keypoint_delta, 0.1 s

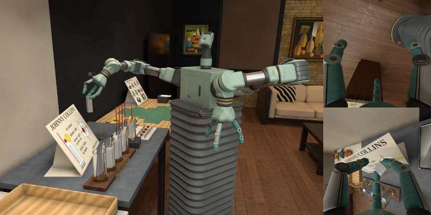R -442 340 1525, -55 71 -44, 56 70 44, 35, tips 0 -31 147, 21 11 150, -19 10 149. L 246 397 963, 0 100 0, -54 0 84, 142, tips 0 82 147, 71 -41 147, -71 -41 147. Base. Camera 670, 0 26 97, 100 -1 0

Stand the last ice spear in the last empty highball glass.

R525505440528509483506488476t500500499i494498498m506499498 L500500500500500500500500500 B500500500
